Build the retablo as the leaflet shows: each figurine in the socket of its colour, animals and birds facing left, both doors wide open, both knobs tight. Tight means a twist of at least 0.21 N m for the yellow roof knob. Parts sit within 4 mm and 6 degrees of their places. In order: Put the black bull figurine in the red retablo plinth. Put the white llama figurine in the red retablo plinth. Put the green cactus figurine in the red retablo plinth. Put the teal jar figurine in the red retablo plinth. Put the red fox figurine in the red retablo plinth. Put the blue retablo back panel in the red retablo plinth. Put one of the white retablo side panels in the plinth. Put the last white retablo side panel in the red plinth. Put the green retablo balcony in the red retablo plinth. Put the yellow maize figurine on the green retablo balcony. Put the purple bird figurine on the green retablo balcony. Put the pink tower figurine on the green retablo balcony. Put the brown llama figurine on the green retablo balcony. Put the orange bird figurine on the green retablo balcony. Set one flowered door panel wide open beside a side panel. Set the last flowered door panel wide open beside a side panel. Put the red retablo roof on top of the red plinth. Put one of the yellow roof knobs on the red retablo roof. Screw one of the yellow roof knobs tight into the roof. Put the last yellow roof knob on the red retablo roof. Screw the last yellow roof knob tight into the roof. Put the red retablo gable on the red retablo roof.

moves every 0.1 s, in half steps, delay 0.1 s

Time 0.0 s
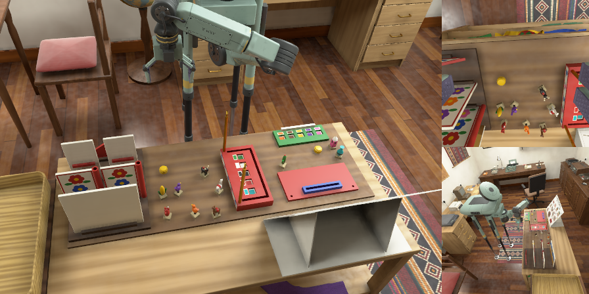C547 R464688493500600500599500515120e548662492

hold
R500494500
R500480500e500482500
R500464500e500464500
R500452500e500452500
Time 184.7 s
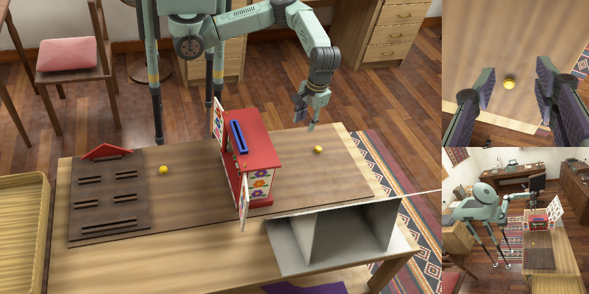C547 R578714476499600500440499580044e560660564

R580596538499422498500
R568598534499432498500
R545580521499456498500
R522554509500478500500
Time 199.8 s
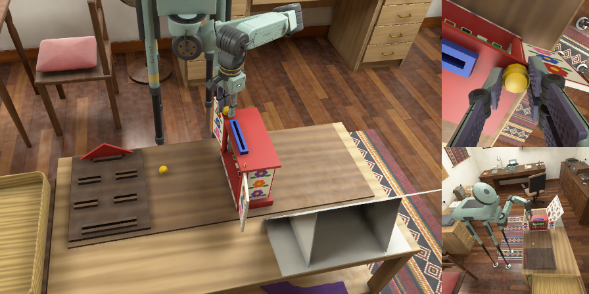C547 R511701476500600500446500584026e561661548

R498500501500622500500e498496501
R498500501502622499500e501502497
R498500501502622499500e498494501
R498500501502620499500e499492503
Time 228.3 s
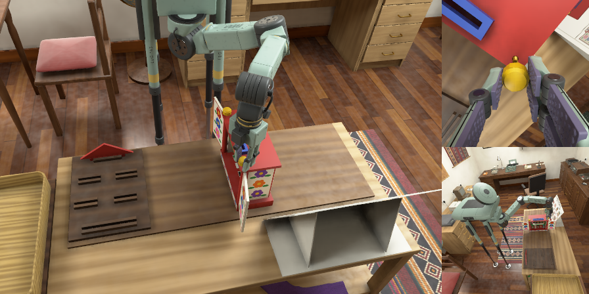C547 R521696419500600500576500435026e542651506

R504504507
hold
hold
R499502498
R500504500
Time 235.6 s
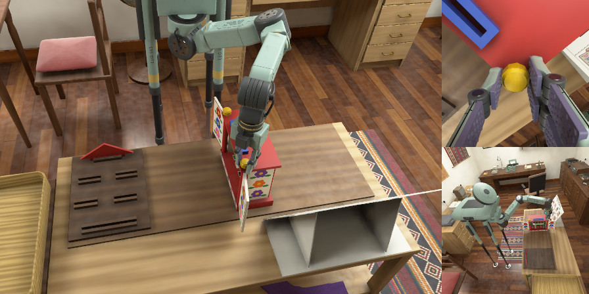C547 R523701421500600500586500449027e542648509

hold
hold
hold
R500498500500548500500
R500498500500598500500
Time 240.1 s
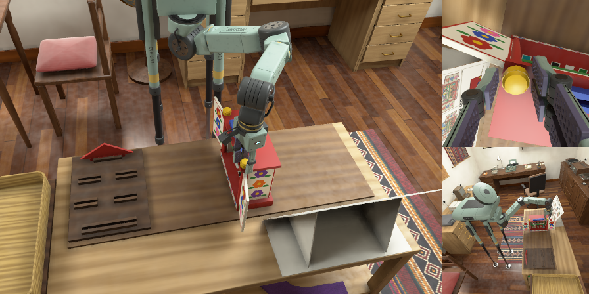C547 R523701421500600500446500584036e545655507

R500500500498378501500e496482506
R501500502500378500500e501496504
R500500500500380500500
R500500500500378500500e502504499
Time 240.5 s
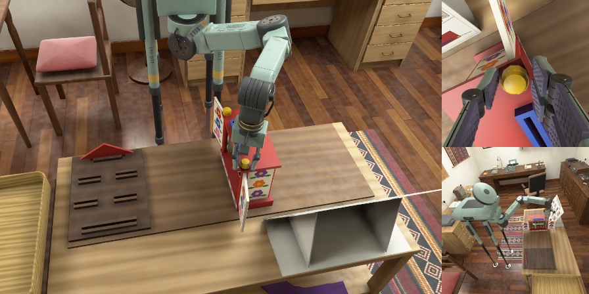C547 R523701421500600500400500502036e544652508

R498498501500380500500
R500500500500378500500e501500502
R500500500500378500500e502504499
R500500500500378500500
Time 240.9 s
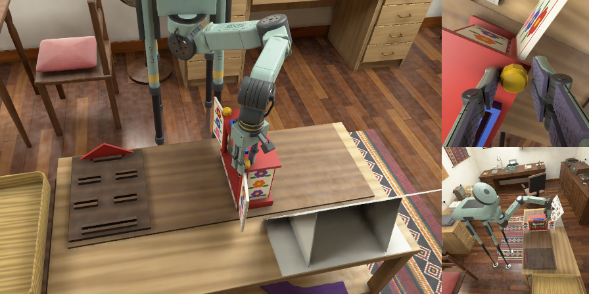C547 R523701421500600500426500433036e544651508

R500500500500380500500e500502500
R500498500500376500500e501506497
R500502500500376500500
R500500500500378500500e500500500
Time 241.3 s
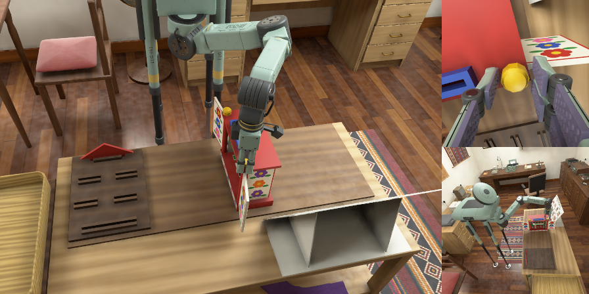C547 R523701421500600500516500401036e544652508

R500500500500378500500
R500500500500388500464
R500500500500426500500
R500500500500472500500
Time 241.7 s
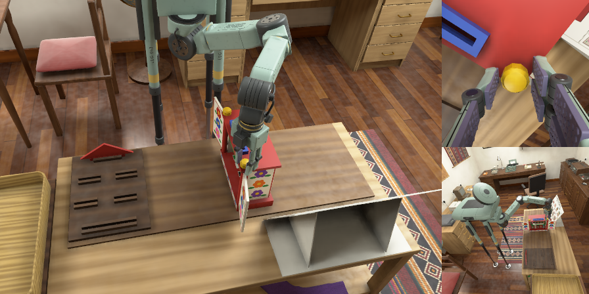C547 R523701421500600500579500438036e544650508

hold
R500500500
hold
hold
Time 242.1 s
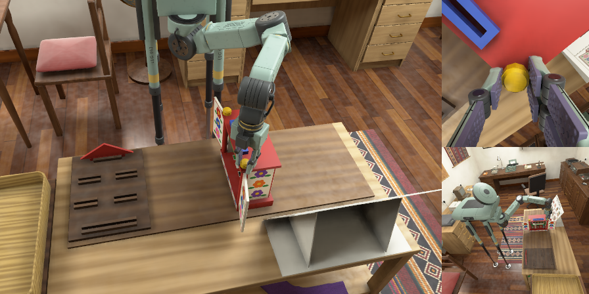C547 R523701421500600500586500449027e543649508

hold
R500500500500548500500
R500500500500596500500e511526494
R500500500500618500500
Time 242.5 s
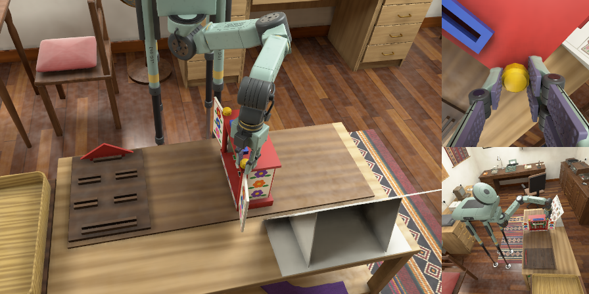C547 R523701421500600500572500430026e544650508

R500500500500620500500
R500500500500620500500
R500500500500622500500
R500500500500624500500
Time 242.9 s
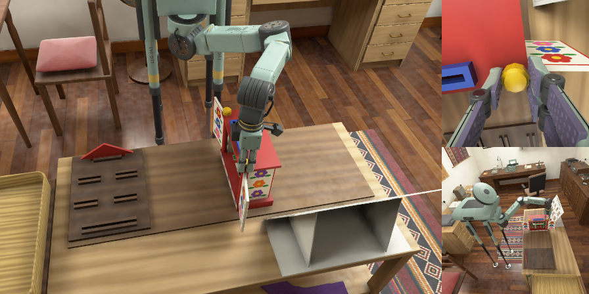C547 R523701421500600500494500400026e546656507

R499500498500622500500
R501500497500622500500
R501500497500620500500
R499500498500620500500
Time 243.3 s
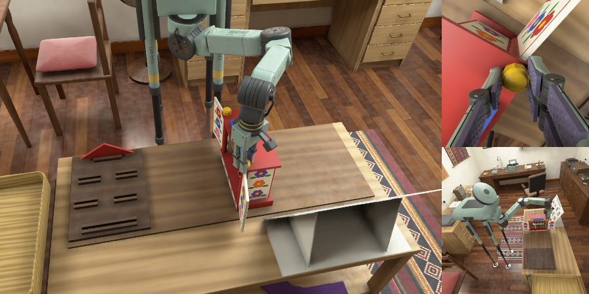C547 R523701421500600500414500449026e547661506

R499500498500624500500
R499500496500624500500e497498497
R499500496500622500500
R499500496500624500500
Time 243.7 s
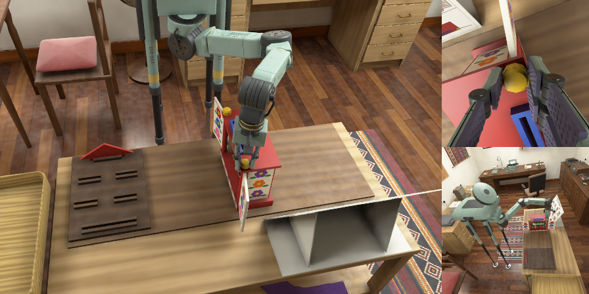C547 R523701421500600500403500523026e547662505

R497500497500624500500e499504496
R497500497498622501500e499490503
R497500497498622501500
R497500497500622500500
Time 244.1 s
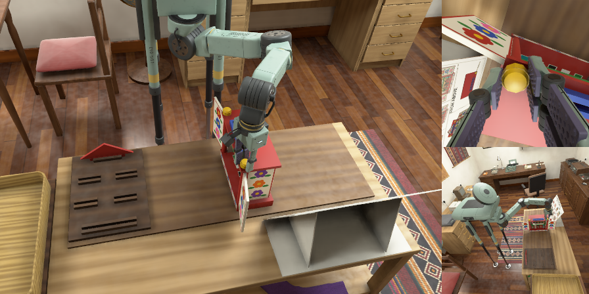C547 R523701421500600500465500594026e547662505

R497500499500624500500e500500500
R497500499500624500500e499490503
R496500499500624500500
R496500499500622500500
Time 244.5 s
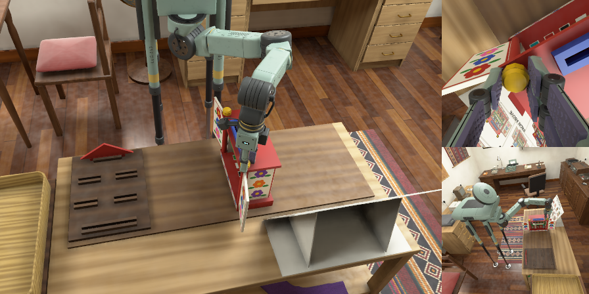C547 R523701421500600500541500591026e547662505

R496500499501622502500e498498501
R498500501501622502500e499492504
R498500501500614500515
R498500501500574500510
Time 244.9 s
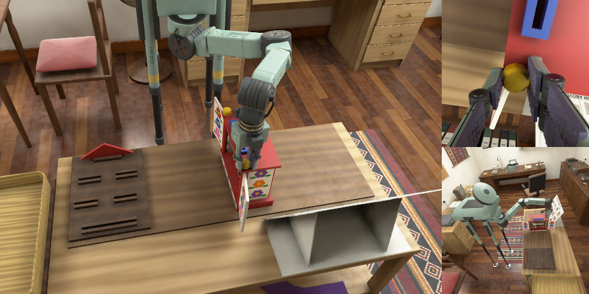C547 R523701421500600500598500517027e547662505

R498500501501528502500
hold
R500500500500492500500
R500500500500450500500
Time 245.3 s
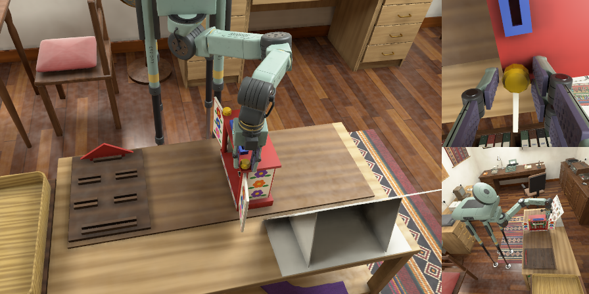C547 R523701421500600500600500507036e547663505

R500500500500406500500
R500500500500382500500
R500500500500378500500
R500500500500378500500e494474508
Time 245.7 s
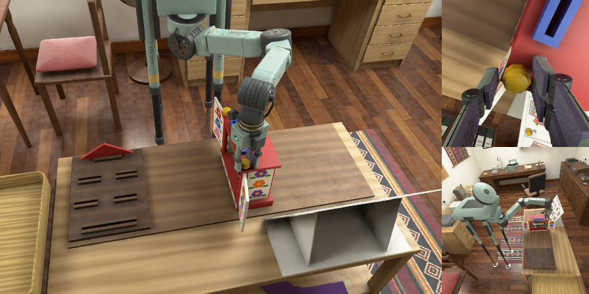C547 R523701421500600500576500565036e547661505

R500500500500376500500
R500500500500378500500
R500500500500376500500
R500498500500382500500
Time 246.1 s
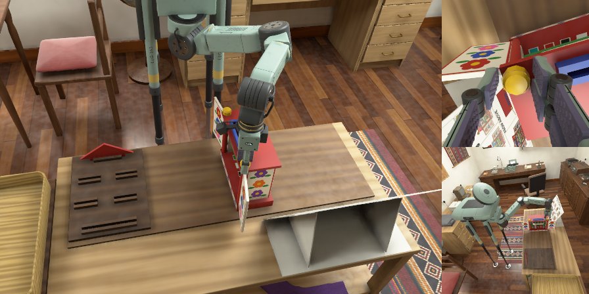C547 R523701421500600500498500600036e546656507

R502500499500378500500
R502500499500376500500e499494503
R500500500500378500500
R500500500500378500500e501500502
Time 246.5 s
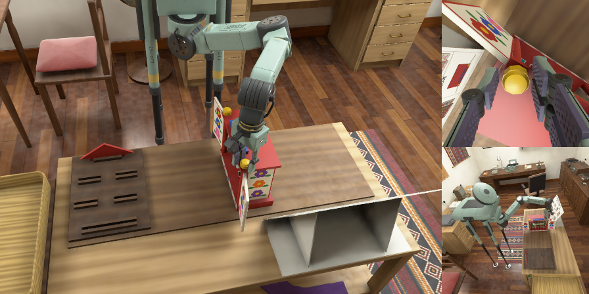C547 R523701421500600500422500563036e544652508

R500500500500378500500e503504501
R500500500500378500500
R500500500500378500500e502504499
R498498501500378500500
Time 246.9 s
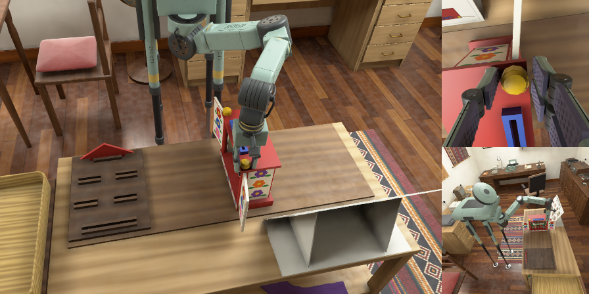C547 R523701421500600500402500480036e544652508

R500502500500380500500e501500502
R500500500500378500500e502506499
R501500502500380500500
R500500500500378500500e500502500
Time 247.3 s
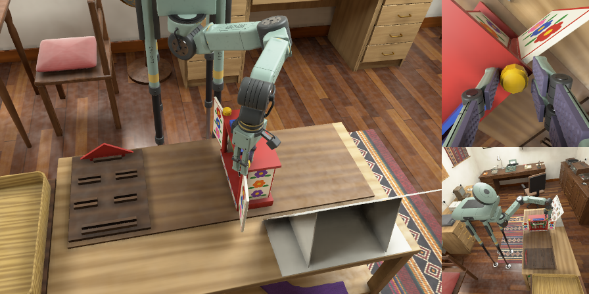C547 R523701421500600500452500412036e545652508

R500498500500378500500e499500498
R500500500500376500500
R500500500500378500500e501502497
R500500500500378500500
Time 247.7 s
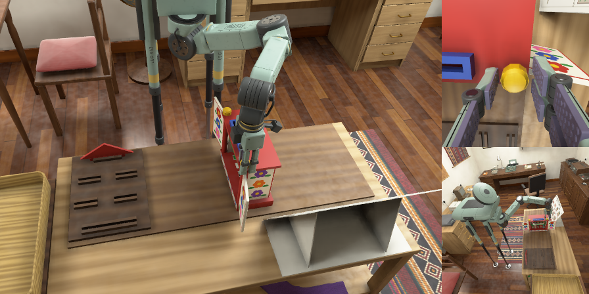C547 R523701421500600500537500407036e544652508

R500502500501388502464
R500500500500426500500
R500498500500472500500
hold
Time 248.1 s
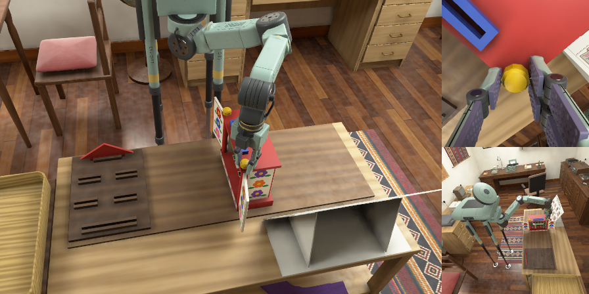C547 R523701421500600500586500448027e544650508

hold
R500500500500500500500
hold
hold
R500500500500548500500
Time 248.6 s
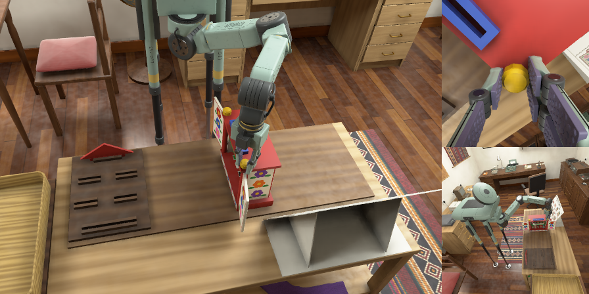C547 R523701421500600500586500449026e544650508

R500500500500598500500
R500500500500620500500
R500500500500622500500
R500500500500622500500e508530491
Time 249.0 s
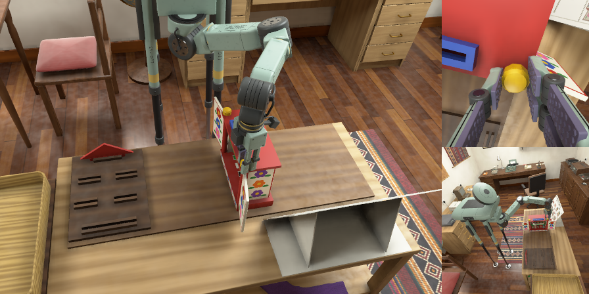C547 R523701421500600500537500407026e545653508

R500500500500622500500
R499500498500620500500
R499500498500622500500
R499500498500624500500
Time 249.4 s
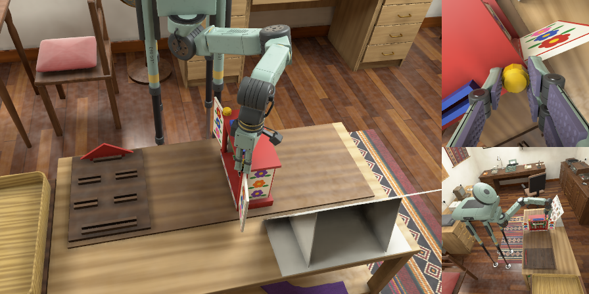C547 R523701421500600500443500418026e547659506

R499500498500622500500
R499500498500620500500
R499500498500620500500
R499500498500622500500e499498498
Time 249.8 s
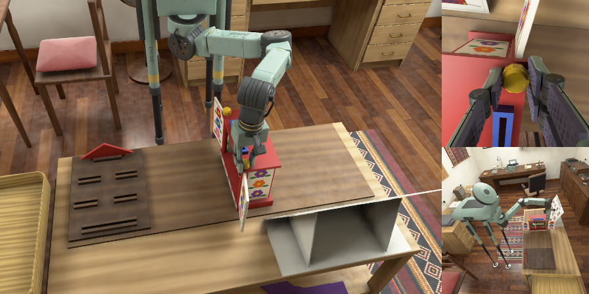C547 R523701421500600500402500480026e547662505

R499500498500624500500
R499500498500620500500
R497500499500620500500e499504496
R497500499500624500500e496488501
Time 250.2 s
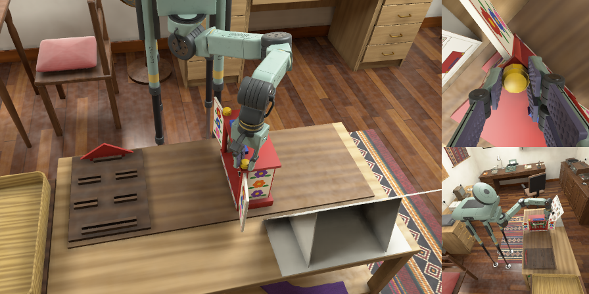C547 R523701421500600500422500562026e547663505

R497500499500624500500
R497500499500620500500
R497500499500622500500e499498498
R497500499500624500500e498490501
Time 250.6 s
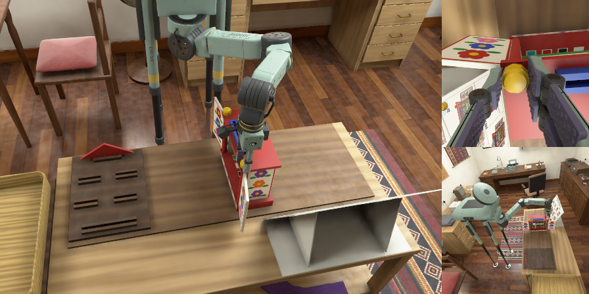C547 R523701421500600500498500600026e547663505

R497500499500622500500
R497500499500622500500
R497500499500622500500e498496501
R497500499500622500500e497488503
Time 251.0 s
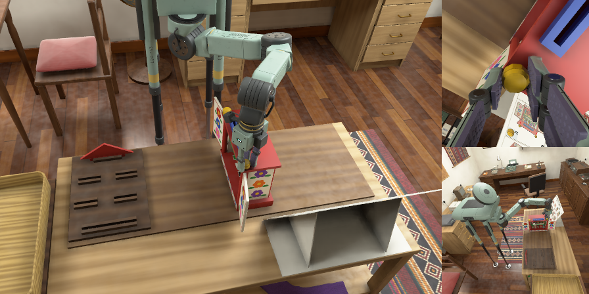C547 R523701421500600500576500565026e547663505

R498500501500612500515
R498500501500574500510
hold
hold
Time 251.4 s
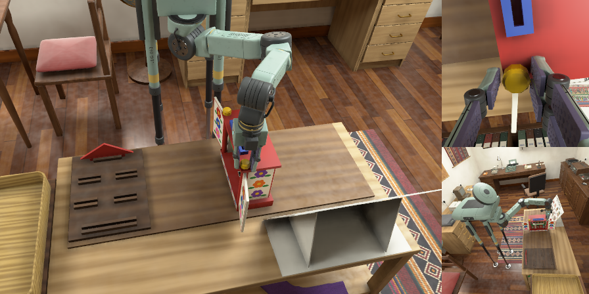C547 R523701421500600500600500505036e547663505

R500500500500492500500
R500500500500450500500
R500500500500404500500
R500500500500382500500
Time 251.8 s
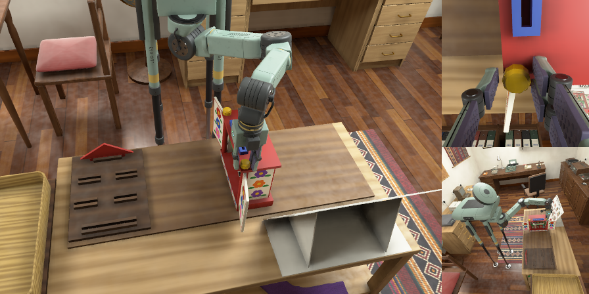C547 R523701421500600500596500528036e547662505

R502500499500378500500
R502500499500378500500
R500500500500376500500
R500500500500374500500e492470509
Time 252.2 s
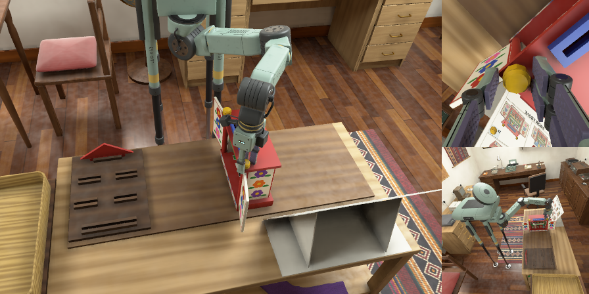C547 R523701421500600500539500592036e546659506

R500500500500378500500
R501500502500376500500
R500500500500376500500
R500500500500378500500e501500502
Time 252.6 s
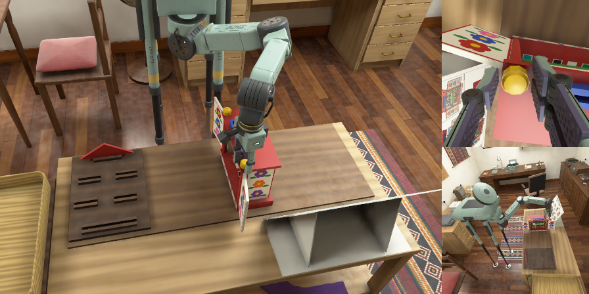C547 R523701421500600500454500589036e545653507

R500500500498376501500
R500500500500376500500e503506501
R500500500500378500500e500500500
R499500498500376500500e498496501
